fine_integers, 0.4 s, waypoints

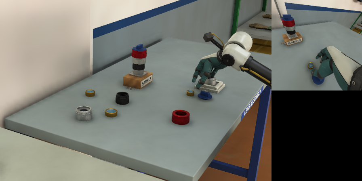R 506 -308 51, 37 24 -90, 54 -84 0, 26, tips 15 18 125, 15 76 125, 7 43 74, -10 40 66, -21 39 60. Base. Camera 88 1105 575, 39 -84 -36, -90 -44 4
50647,-30814,5106,-28208,-8357,-6564,2630,1484,1826,12459,1523,7600,12538,650,4313,7397,-983,4030,6609,-2137,3869,5958,0,0,0

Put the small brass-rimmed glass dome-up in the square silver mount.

51948,-29876,2916,-28212,-8353,-6567,2636,1495,1818,12460,1490,7610,12570,648,4309,7402,-984,4006,6560,-2115,3871,5960,-3,-6,1
